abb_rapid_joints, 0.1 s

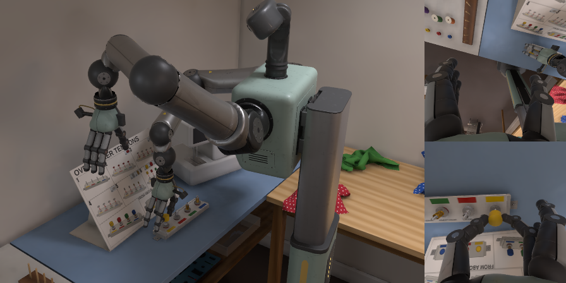R joints 84 -2 -109 96 -71 -8 106, 394 70 73, 1 0 -100, 16 99 0, 20, tips 0 -20 145, 23 78 145, 0 18 146, -23 82 144. L joints 162 53 -141 122 -83 38 -128, 409 341 428, 0 0 -100, 0 -100 0, 126, tips 0 76 145, 23 -74 147, 0 -74 147, -23 -74 147. Torso joints 809. Base. Camera -324 1325 1047, 36 -83 -43, -91 -41 2
T_ROB_R: MoveAbsJ [83.9,-1.5,-109.4,95.5,-71.4,-8.4,106.1], vmax, fine, tool0;
T_ROB_R: g_MoveTo 20.5;
T_ROB_R: Set_thumb [0.0,-20.1,144.7];
T_ROB_R: Set_index [23.0,78.4,144.8];
T_ROB_R: Set_middle [0.0,18.0,146.4];
T_ROB_R: Set_ring [-23.0,81.7,144.0];
T_ROB_L: MoveAbsJ [162.4,53.0,-141.2,121.5,-83.2,38.0,-127.8], vmax, fine, tool0;
T_ROB_L: g_MoveTo 126.1;
T_ROB_L: Set_thumb [0.0,75.7,144.9];
T_ROB_L: Set_index [23.0,-74.0,146.6];
T_ROB_L: Set_middle [0.0,-74.0,146.6];
T_ROB_L: Set_ring [-23.0,-74.0,146.6];
Set_torso [809.3];
Set_base [0.0,0.0,0.0];

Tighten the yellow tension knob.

T_ROB_R: MoveAbsJ [83.9,-1.7,-108.9,95.0,-72.0,-8.1,134.6], vmax, fine, tool0;
T_ROB_R: g_MoveTo 5.7;
T_ROB_R: Set_thumb [0.0,-8.1,140.6];
T_ROB_R: Set_index [23.0,78.4,144.7];
T_ROB_R: Set_middle [0.0,0.2,139.2];
T_ROB_R: Set_ring [-23.0,81.4,144.2];
T_ROB_L: MoveAbsJ [162.6,52.8,-141.1,121.3,-83.3,38.3,-128.0], vmax, fine, tool0;
Set_torso [807.3];
Set_base [0.1,0.1,0.0];
